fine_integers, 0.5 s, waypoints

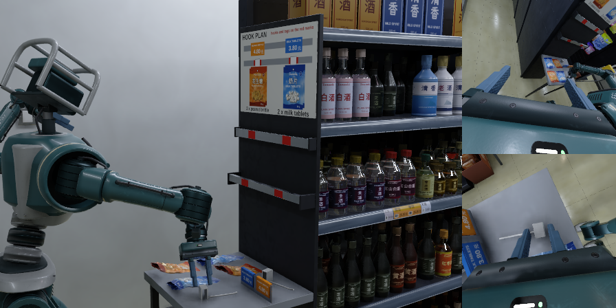R 404 -242 51, -11 -49 -86, -98 21 0, 35. L 184 466 484, 76 -43 -49, -32 -90 29, 110. Base. Camera -232 -1504 649, 50 85 -15, 86 -50 0
40358,-24202,5073,16971,-20937,4538,3490,18381,46628,48441,23907,-2063,12855,11000,0,0,0

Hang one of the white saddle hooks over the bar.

40239,-24892,3881,17048,-20944,4539,3490,18386,46621,48447,23908,-2063,12855,11000,-6,-10,0
